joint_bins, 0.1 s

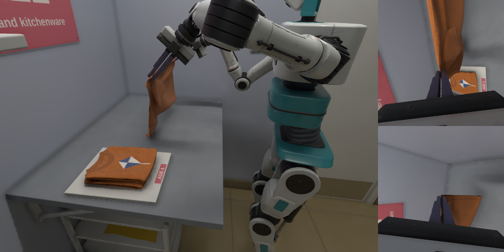R joints 41 9 -11 113 14 -92 98, 635 -179 309, 85 15 -51, -50 -9 -86, 4. L joints 113 44 -98 113 -113 83 -10, 567 204 312, 65 12 -75, -74 -13 -66, 5. Torso joints 402. Base. Camera 208 845 503, 28 -83 -49, -95 -32 1

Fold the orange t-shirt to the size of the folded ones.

129 128 129 134 129 124 130 11 134 129 126 131 132 129 129 13 129 128 128 128
